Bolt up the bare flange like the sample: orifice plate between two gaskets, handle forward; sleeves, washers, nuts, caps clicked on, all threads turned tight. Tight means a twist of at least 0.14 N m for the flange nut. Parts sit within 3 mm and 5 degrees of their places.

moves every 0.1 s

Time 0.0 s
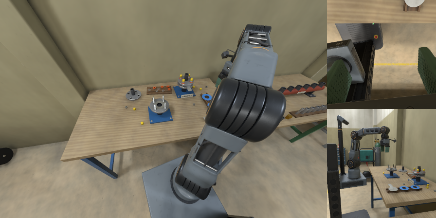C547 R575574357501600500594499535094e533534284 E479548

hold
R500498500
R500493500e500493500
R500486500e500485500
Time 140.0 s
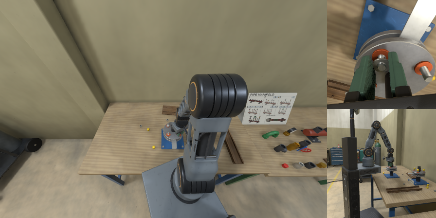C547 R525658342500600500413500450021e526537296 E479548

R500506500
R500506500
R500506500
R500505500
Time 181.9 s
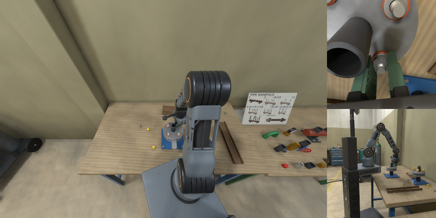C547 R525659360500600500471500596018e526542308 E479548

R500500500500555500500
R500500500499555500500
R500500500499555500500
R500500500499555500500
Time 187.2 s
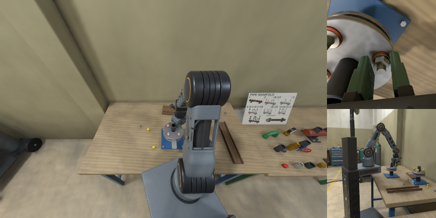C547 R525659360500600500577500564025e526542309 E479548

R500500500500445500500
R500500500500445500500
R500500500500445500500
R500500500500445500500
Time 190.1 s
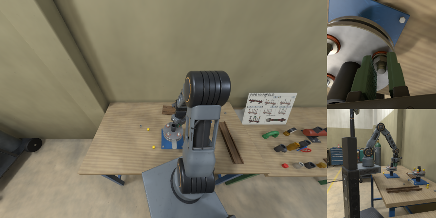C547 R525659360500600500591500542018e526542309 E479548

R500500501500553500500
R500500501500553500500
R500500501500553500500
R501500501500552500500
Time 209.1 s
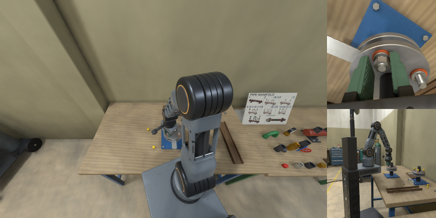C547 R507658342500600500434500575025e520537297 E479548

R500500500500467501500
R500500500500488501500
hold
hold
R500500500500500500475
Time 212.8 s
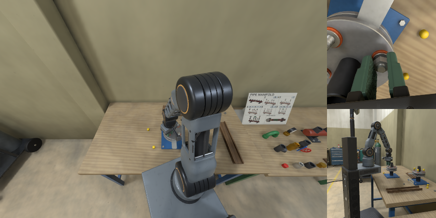C547 R507658342500600500422500437018e520538297 E479548

R500500500500522500500
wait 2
R500500500500500500510
R500500500500500500507
hold
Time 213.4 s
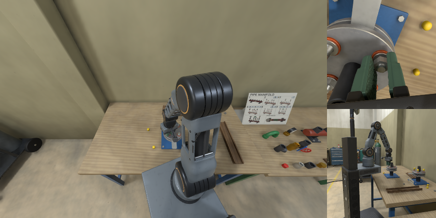C547 R507658342500600500411500454018e520538297 E479548

hold
hold
hold
R500500500500496500500
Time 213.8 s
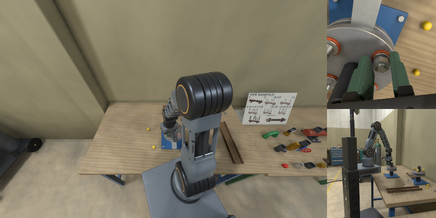C547 R507658342500600500411500453025e520538297 E479548

R500500500500478500500
R500500500500458500500
R501500500500447500500
R501500500500445500500
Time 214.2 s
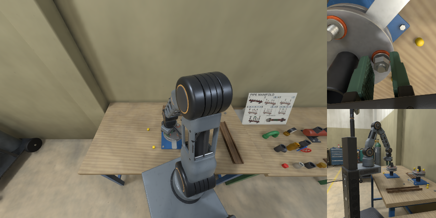C547 R507658342500600500446500416025e520538297 E479548

R500500500500445500500
R500499500500445500500
R500499500500445500500
R500500500500445501500
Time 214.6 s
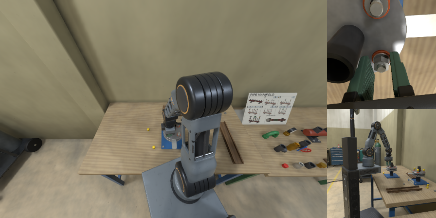C547 R507658342500600500523500403025e520538297 E479548

R500500500500445501500
R500500500501445500500
R500500500501445500500
R500500500500444500500
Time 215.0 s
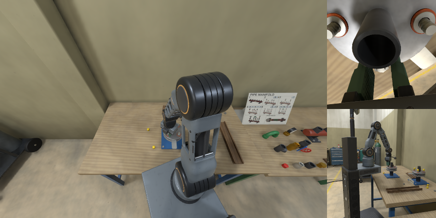C547 R507658342500600501580500441025e520537297 E479548

R500500500500445500500
R500500500500445500500
R500500500500445500500
R500500500500445500500
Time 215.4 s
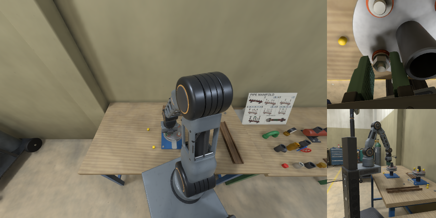C547 R507658342500600500596500527025e520538297 E479548

R500500500500445500500
R500500500500445500500
R500500500500445500500
R500500500500445500500
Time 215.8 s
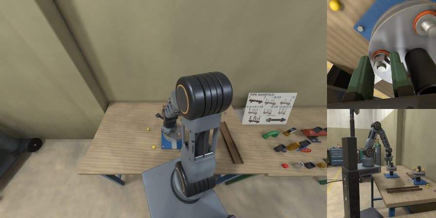C547 R507658342500600500547500588025e520538297 E479548

R500500500500445500500
R500500500500445501500
R500500500500445501500
R500500500501445500500
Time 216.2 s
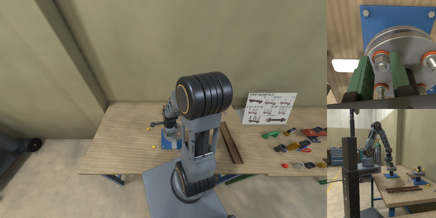C547 R507658342500600500469500595025e520538297 E479548

R500500500501445500500
R500500500500448500500
R501500500500467500500
R500500500500488500500
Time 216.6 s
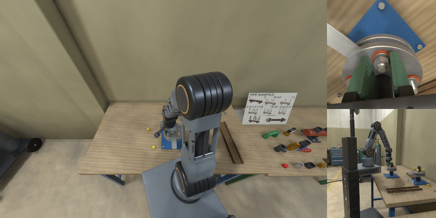C547 R507658342500600500418500557025e520538297 E479548

hold
hold
R500500500500500500475
hold
hold
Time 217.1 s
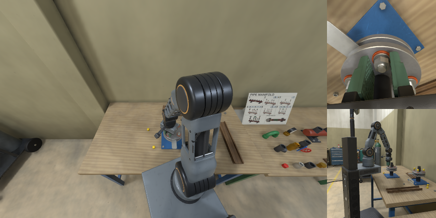C547 R507658342500600500415500553025e520538297 E479548

hold
hold
R501500500
R501500500500504500500
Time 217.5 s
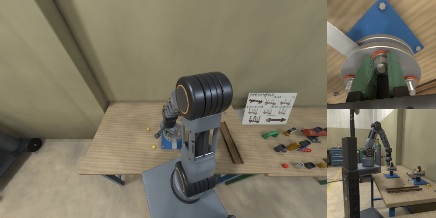C547 R507658342500600500415500553018e520538297 E479548

R501500500500522500500
R501500500500542500500
R501500500500553500500
R501500500500556500500
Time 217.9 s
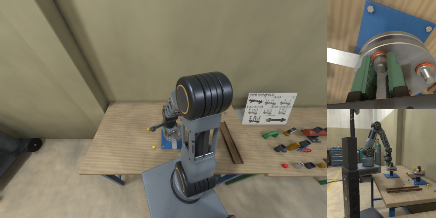C547 R507658342500600500452500588018e520538297 E479548

R501500500499556500500
R501500500499555500500
R501500500500555500500
R501500500500556499500
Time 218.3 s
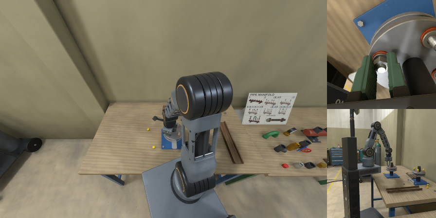C547 R507658342499600501539500592018e520538297 E479548

R501500500499556499500
R501500499499556500500
R501500499500555500500
R501500499500555500500
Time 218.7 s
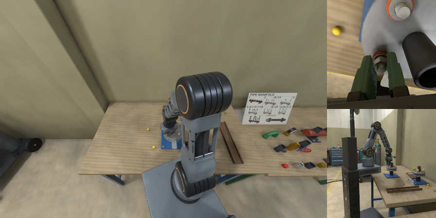C547 R507658342500600501593500536018e520538297 E479548

R501500499499555500500
R501500499499555500500
R501500499499555500500
R500500499500555500500
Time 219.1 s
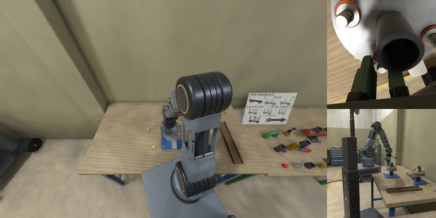C547 R507658342500600500591500458018e520538298 E479548

R500500499500556500500
R500500499499555500500
R500500499499555500500
R500500499499555500500
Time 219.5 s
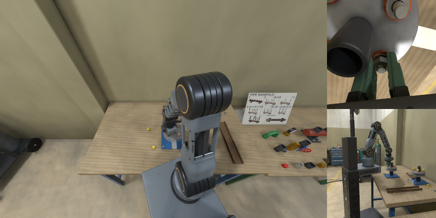C547 R507658342500600500532500405018e520538298 E479548

R500500499500555500500
R500500500500555500500
R500500500499555500500
R500500500499555500500
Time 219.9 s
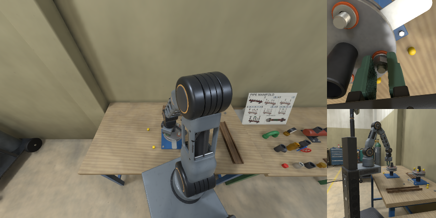C547 R507658342500600500454500411018e520538298 E479548

R500500500499555500500
R500500500500551500500
R500500500500533500500
hold
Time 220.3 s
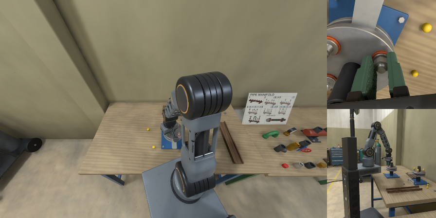C547 R507658342500600500412500452018e520538298 E479548

R500500500500502500500
hold
R500500500500500500510
R500500500500500500507
hold
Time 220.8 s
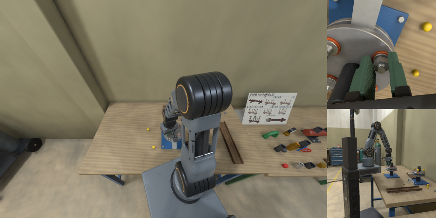C547 R507658342500600500412500452026e520538298 E479548

hold
R500500500500496500500
R500500500500477500500
R500500500500457500500
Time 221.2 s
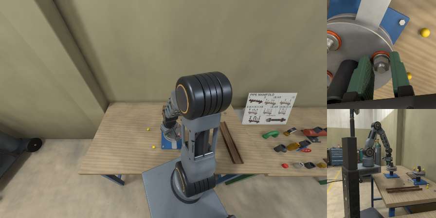C547 R507659342500600500425500434025e520538298 E479548

R500500500500447500500
R500500500500445500500
R500500500500445500500
R500500500500445500500
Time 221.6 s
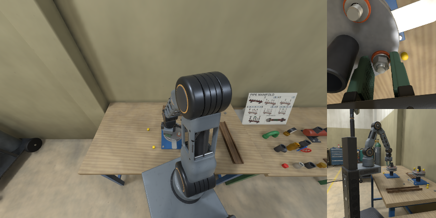C547 R507659342500600500495500400025e520538298 E479548

R500500500500445500500
R500500500500445501500
R500500500500445501500
R501500500500445500500
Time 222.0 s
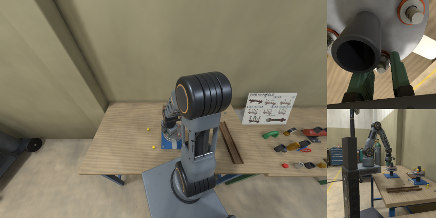C547 R507659342500600500568500427025e520538298 E479548

R501500500501445500500
R500499500500445500500
R500499500500445500500
R500500501500445500500
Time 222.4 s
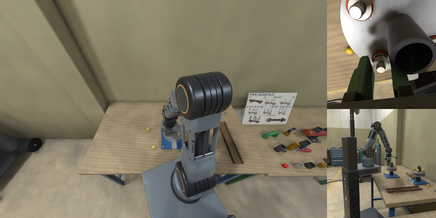C547 R507658342500600500600500499025e520538298 E479548

R500500500500445500500
R500500500500445500500
R500500500500445501500
R500500500500445501500
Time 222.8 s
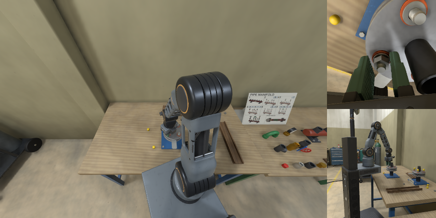C547 R507658342499600500570500571025e520538298 E479548

R500500500500445500500
R500500500501445500500
R500500500501445500500
R500500500500445500500
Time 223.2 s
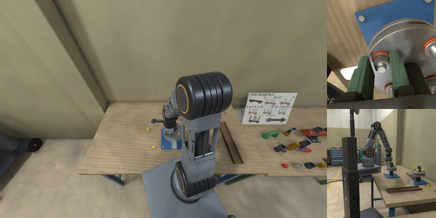C547 R507658342500600500498500600025e520538298 E479548

R500500500500445500500
R500500500500445500500
R500500500500445500500
R500500500500448500500
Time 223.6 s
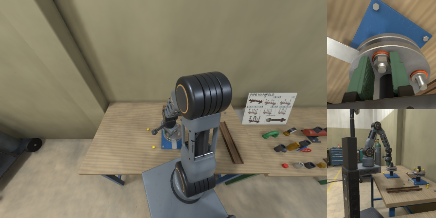C547 R507658342500600500427500568025e520538298 E479548

R500500500500467500500
hold
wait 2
R500500500500500500475
hold
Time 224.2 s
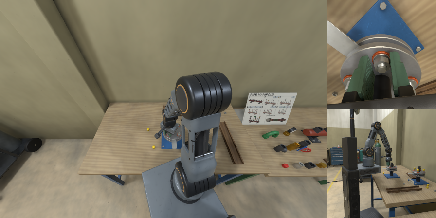C547 R507658342500600500415500552025e520538298 E479548

hold
hold
hold
hold
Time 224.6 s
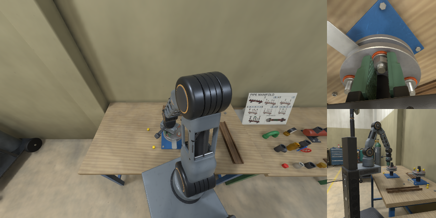C547 R507658342500600500415500552018e520538298 E479548

R501500500500512500500
R501500500500533500500
R501500500500549500500
R501500500500555500500
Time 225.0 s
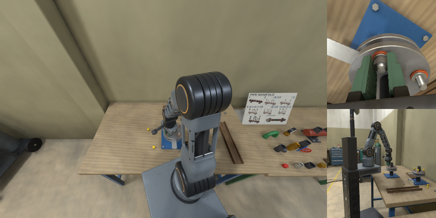C547 R507658342500600500434500575018e520538298 E479548

R501500500500556500500
R501500500500556500500
R501500500500556500500
R501500500499555500500
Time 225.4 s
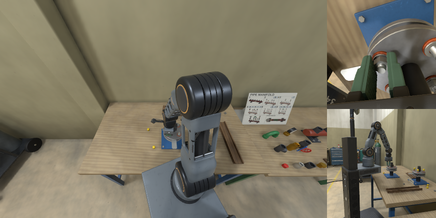C547 R507659342500600500509500600018e520538298 E479548

R501500500499555500500
R501500500499556500500
R501500500500556499500
R501500499499556499500
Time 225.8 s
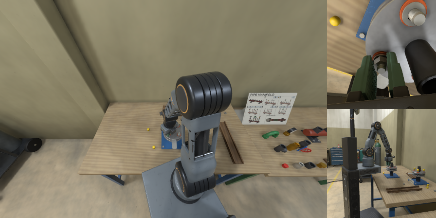C547 R507659342500600500584500554018e520538298 E479548

R501500499499556500500
R501500499500555500500
R501500499500555500500
R501500499500555500500
